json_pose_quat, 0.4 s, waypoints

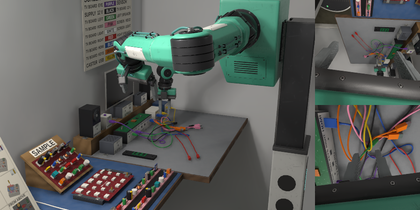R 532 -368 106, -1 0 -100, -97 -23 1, 30. L 377 307 389, 3 -51 -86, 99 -11 9, 110. Base. Camera -227 1705 803, 34 -89 -29, -93 -36 1
{"right": {"position": [0.532, -0.368, 0.106], "rotation": [0.003, 0.783, -0.622, -0.002], "gripper": 0.030}, "left": {"position": [0.377, 0.307, 0.389], "rotation": [0.207, 0.725, 0.636, -0.164], "gripper": 0.110}, "base": [0.000, 0.000, 0.000]}

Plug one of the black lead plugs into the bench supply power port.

{"right": {"position": [0.537, -0.355, 0.102], "rotation": [0.001, 0.839, -0.543, -0.002]}}
